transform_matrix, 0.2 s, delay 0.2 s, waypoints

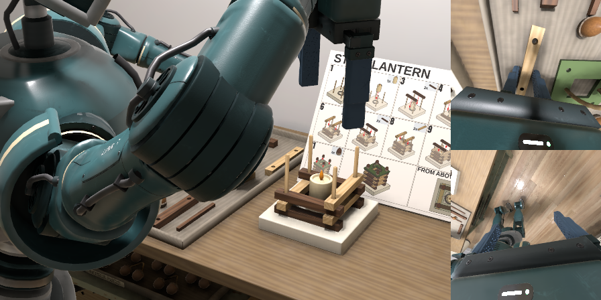R 312 -279 507, 0 0 -100, 0 -100 0, 110. L 409 435 27, -1 0 -100, -47 88 1, 29. Base. Camera 17 -953 799, 23 87 -44, 96 -26 -1
right matrix: 1.000 0.000 0.000 0.312 0.000 -1.000 0.000 -0.279 0.000 0.000 -1.000 0.507; gripper: 0.110
left matrix: -0.883 -0.470 -0.014 0.409 -0.470 0.883 0.005 0.435 0.010 0.011 -1.000 0.027; gripper: 0.029
base: 0.000 0.000 0.000

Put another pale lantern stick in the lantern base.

right matrix: 1.000 0.000 0.000 0.311 0.000 -1.000 0.000 -0.278 0.000 0.000 -1.000 0.507
left matrix: -0.877 -0.481 -0.013 0.409 -0.481 0.877 0.006 0.435 0.008 0.011 -1.000 0.025; gripper: 0.000
base: 0.000 0.000 -0.001
